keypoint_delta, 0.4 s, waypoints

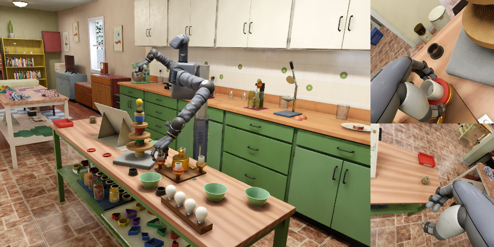R -371 221 2403, 0 100 0, -99 0 -12, 25, tips 15 27 125, 24 66 125, 6 67 125, -10 41 66, -22 39 59. L -120 588 1441, 0 100 2, 85 -1 52, 48, tips 15 -15 124, 24 -78 125, 6 -78 125, -10 -42 56, -22 -42 51. Base. Camera 663, 1 26 97, 100 -3 0

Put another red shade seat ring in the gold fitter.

R500500500495500499504500500t500500500i500500500m500500500r500500500l500500500 L500500499497501500504501505t500501500i500499500m500499500r500500500l500500500 B500500500
